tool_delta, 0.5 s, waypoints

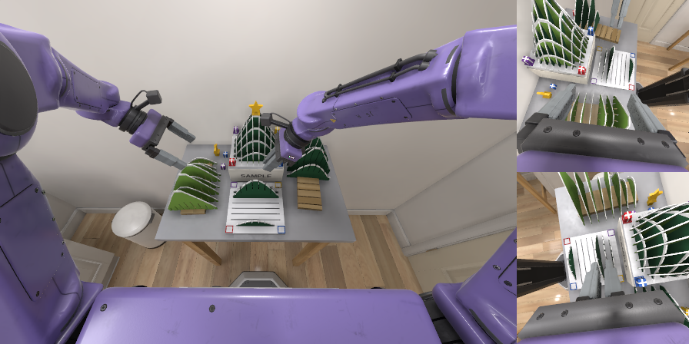R 32 417 326, -48 88 2, 2 -1 100, 13. L -210 369 340, 65 76 -1, -1 0 -100, 94. Base. Head 0 54. Camera 1502, 0 81 58, 100 0 0

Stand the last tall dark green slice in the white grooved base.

R353615418492500505500 L500499501500500500500 B500500500 E501499
